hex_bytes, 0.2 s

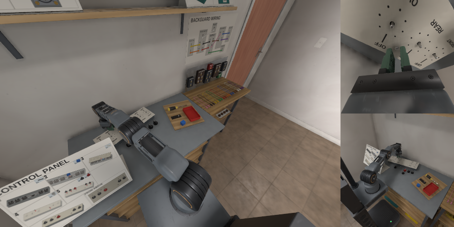R -428 657 513, -1 100 0, 7 0 -100, 17. Base. Camera 750, 0 71 71, 100 0 0

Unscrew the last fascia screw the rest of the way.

80D7F7867808803B3AD1C800800800
